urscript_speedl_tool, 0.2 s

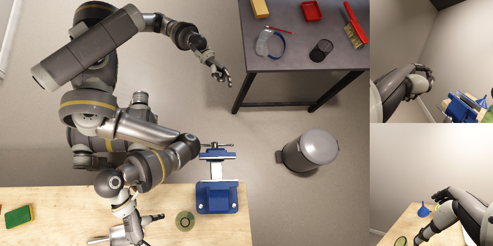R -72 749 -55, 68 71 -19, -8 -18 -98, 81, tips 13 -10 103, 18 89 104, 3 90 105, -11 90 102, -24 88 86. L 123 884 472, -9 30 -95, -94 28 18, 0, tips 27 -66 79, 24 -92 102, 4 -33 53, -8 -31 49, -19 -31 46. Camera 1973, 0 94 34, 100 0 0

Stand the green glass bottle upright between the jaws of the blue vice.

speedl(in_tool([-0.168, -0.072, 0.137, 0.62, -0.32, -0.20]), a=5) # right
rq_move(0) # right
set_thumb([0.000, 0.000, 0.000]) # right
set_index([0.000, 0.000, 0.000]) # right
set_middle([0.000, 0.000, 0.000]) # right
set_ring([0.000, 0.000, 0.000]) # right
set_little([0.000, 0.000, 0.000]) # right
speedl(in_tool([-0.140, 0.017, 0.169, -0.39, -0.08, 0.40]), a=5) # left
rq_move(255) # left
set_thumb([0.000, 0.000, 0.000]) # left
set_index([0.000, 0.000, 0.000]) # left
set_middle([0.000, 0.000, 0.000]) # left
set_ring([0.000, 0.000, 0.000]) # left
set_little([0.000, 0.000, 0.000]) # left
